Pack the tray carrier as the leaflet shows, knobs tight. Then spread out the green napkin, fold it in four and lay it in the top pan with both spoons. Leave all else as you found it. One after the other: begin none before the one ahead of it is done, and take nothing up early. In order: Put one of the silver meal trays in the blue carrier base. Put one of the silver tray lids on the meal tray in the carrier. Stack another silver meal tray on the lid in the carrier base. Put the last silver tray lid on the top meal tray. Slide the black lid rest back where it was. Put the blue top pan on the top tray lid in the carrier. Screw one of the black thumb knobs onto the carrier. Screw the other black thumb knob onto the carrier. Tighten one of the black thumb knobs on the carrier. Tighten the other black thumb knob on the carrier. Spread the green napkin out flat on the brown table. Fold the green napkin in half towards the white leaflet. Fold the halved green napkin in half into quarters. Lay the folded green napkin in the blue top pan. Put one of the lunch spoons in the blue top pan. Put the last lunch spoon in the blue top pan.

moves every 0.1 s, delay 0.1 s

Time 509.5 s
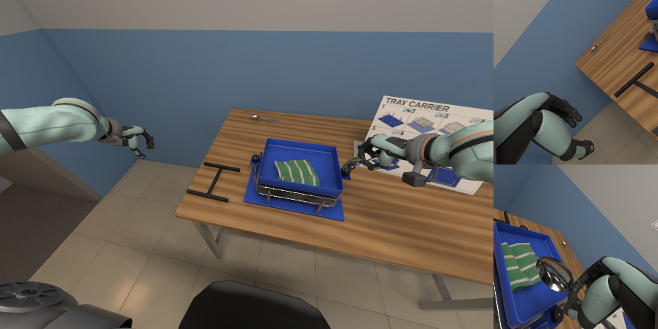C548 R576580325494598520474480594000t516532590i516542591m506537553e635554241 L418590349500600500484500401032t512483605i518438605m504438606e377527265 E512541

R492502508498504500500
R485505517497506500500
R477508525495509500500
R471510530494512499500
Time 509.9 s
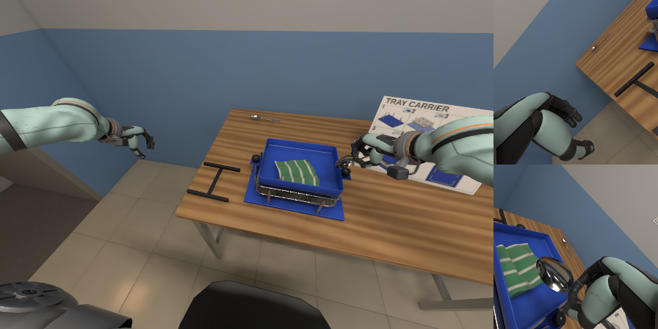C548 R571583331495599516481484597000t516532590i516542591m506537553e630558254 L418590350500600500484500401032t512483605i518438605m504438606e377528265 E512541

R468511533493513499500
R467511534493513499500
R467511534493514500500
R468512534493514500500
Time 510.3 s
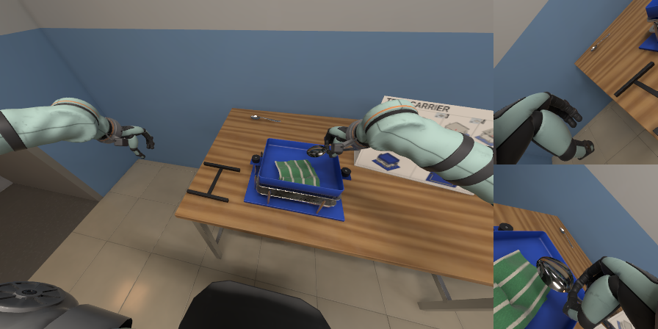C548 R558589345499600504500496600000t516532590i516542591m506537553e613560276 L418590349500600500484500401032t512483605i518438605m504438606e377527264 E512541

R469512533494513499500
R474514528495511499500
R480517522496509500500
R488521513498506501500
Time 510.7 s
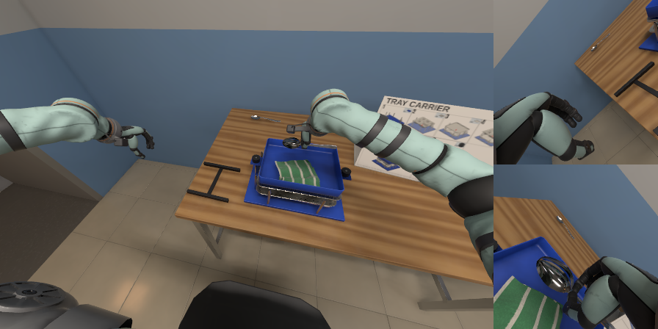C548 R545595359500600494518506598000t516532590i516542591m506537553e595560288 L418590349500600500484500401032t512483605i518438605m504438606e378527264 E512541

R496524504
R500523500
R501519499
R501515499
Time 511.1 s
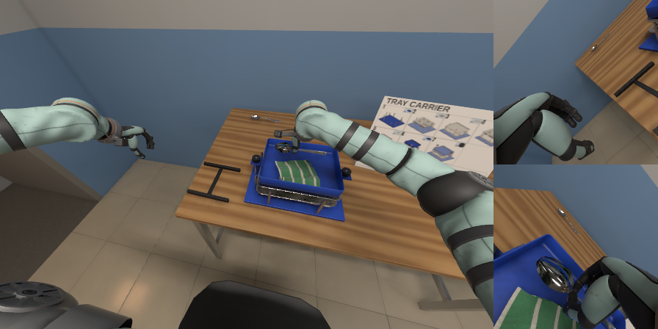C548 R543606362499600493521507597000t516532590i516542591m506537553e592566289 L418590349500600500484500401032t512483605i518438605m504438606e377527264 E512541

R501513499
R500511498
R501508498
R501504498
